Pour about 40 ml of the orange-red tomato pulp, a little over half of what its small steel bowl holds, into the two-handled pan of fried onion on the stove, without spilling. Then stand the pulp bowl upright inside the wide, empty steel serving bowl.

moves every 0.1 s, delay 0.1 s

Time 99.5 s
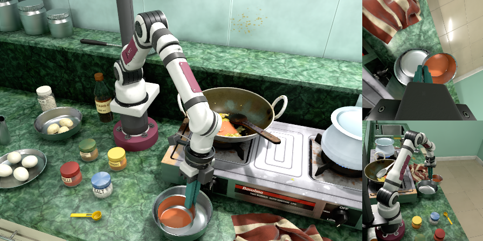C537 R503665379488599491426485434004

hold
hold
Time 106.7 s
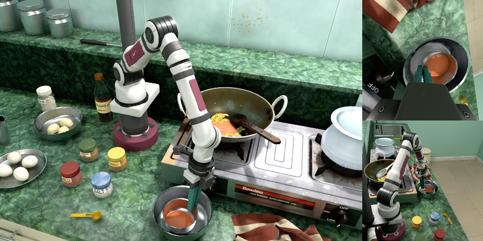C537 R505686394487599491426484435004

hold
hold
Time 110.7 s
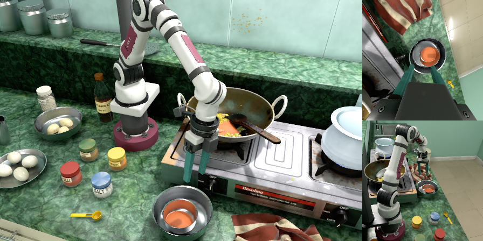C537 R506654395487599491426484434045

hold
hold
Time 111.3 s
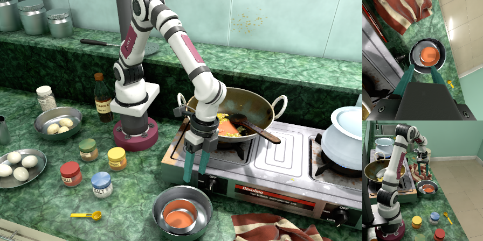C537 R506654395487599491426484434045

hold
hold
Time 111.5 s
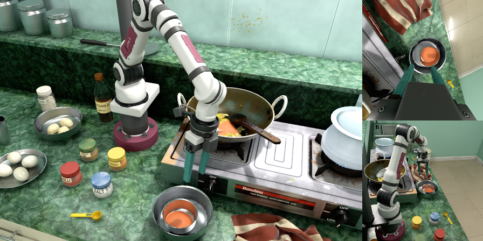C537 R506654395487599491426484434045

hold
hold
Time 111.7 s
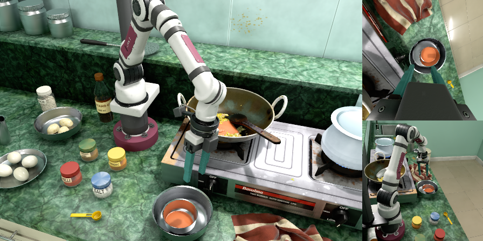C537 R506654395487599491426484434045

hold
hold
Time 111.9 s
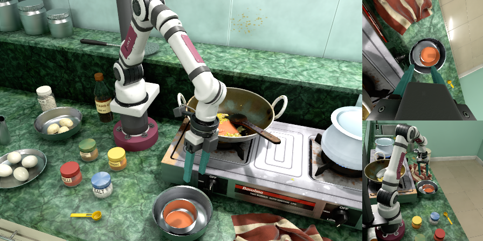C537 R506654395487599491426484434045

hold
hold
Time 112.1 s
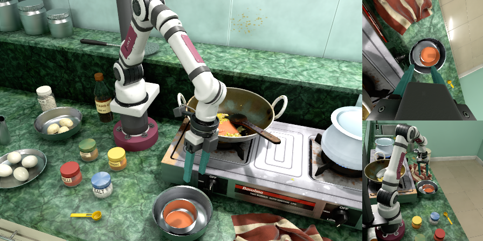C537 R506654395487599491426484434045

hold
hold
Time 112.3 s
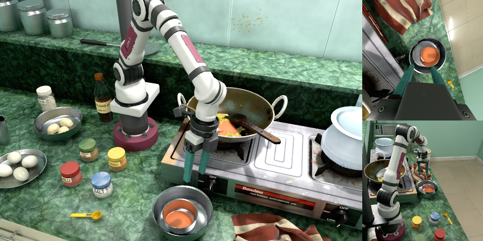C537 R506654395487599491426484434045

hold
hold
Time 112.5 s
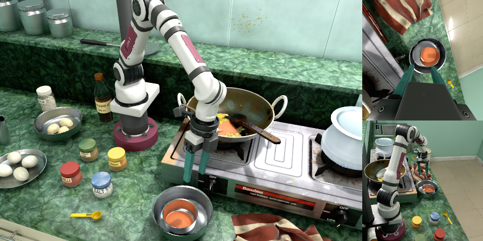C537 R506654395487599491426484434045

hold
hold
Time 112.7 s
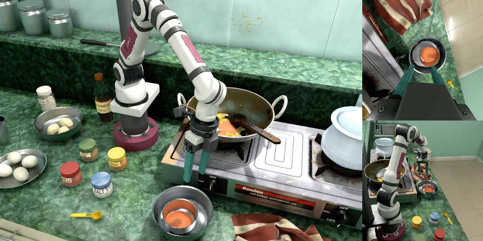C537 R506654395487599491426484434045

hold
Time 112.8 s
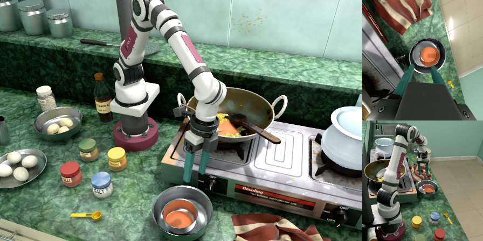C537 R506654395487599491426484434045

hold
hold
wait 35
done
